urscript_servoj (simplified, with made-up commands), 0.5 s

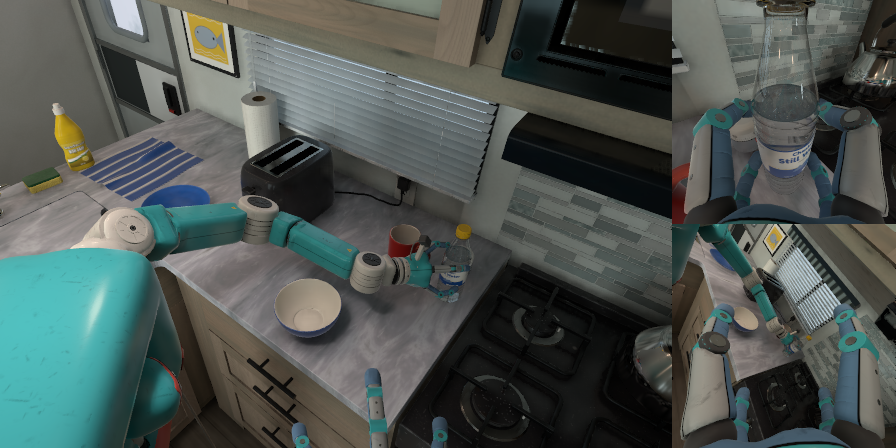R joints 52 26 9 113 -81 90 -104, 412 -124 367, 7 97 -22, 100 -7 1, 126, tips 0 -73 123, 72 0 123, 0 72 123, -72 0 123. L joints 49 49 -53 84 -10 -49 -140, 703 342 94, 96 16 -21, 27 -67 69, 77, tips 0 48 123, 44 0 123, 0 -43 123, -45 0 123. Torso joints 482. Camera 348 -320 819, 9 76 -65, 99 -11 1
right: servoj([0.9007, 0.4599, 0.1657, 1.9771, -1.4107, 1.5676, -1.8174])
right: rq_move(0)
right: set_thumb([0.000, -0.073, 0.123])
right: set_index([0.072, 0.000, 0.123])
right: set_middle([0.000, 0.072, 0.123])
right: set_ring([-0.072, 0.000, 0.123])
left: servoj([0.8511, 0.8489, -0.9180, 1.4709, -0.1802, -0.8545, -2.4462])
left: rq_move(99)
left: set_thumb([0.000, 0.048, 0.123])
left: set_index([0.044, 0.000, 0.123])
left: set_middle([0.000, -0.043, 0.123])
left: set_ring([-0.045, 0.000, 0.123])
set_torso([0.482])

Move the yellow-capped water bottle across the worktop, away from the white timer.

right: servoj([0.9003, 0.4603, 0.1664, 1.9801, -1.4102, 1.5675, -1.8154])
left: servoj([0.8538, 0.9056, -0.9132, 1.6422, -0.1230, -0.9538, -2.4832])
left: rq_move(130)
left: set_thumb([0.000, 0.032, 0.121])
left: set_index([0.018, -0.001, 0.117])
left: set_middle([0.000, -0.018, 0.117])
left: set_ring([-0.018, -0.001, 0.117])
